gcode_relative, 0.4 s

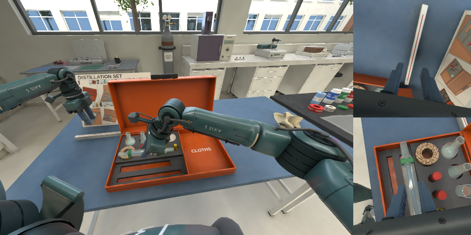R 339 236 114, -10 50 -86, 88 46 16, 23. L 405 579 122, 4 -8 -100, 89 46 0, 33. Base. Head 20 36. Camera 112 30 471, 76 28 -59, 34 -94 0

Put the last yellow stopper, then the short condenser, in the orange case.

T1 G91 G1 X-1.4 Y2.1 Z-8.8 A0.0 B0.0 C0.0 S18.1
T2 G91 G1 X0.3 Y0.2 Z0.0
